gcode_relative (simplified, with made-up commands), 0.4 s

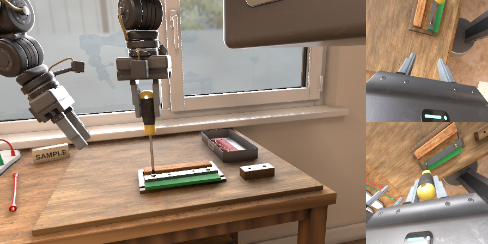R 497 79 939, 0 0 -100, -66 -75 0, 33. L 552 216 890, -17 -45 -88, -94 35 0, 56. Camera -41 326 1048, 82 -52 -23, -54 -84 -5

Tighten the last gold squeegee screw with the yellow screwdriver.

T1 G91 G1 X2.1 Y0.9 Z0.0 A-0.1 B-0.2 C-46.8 S1.1
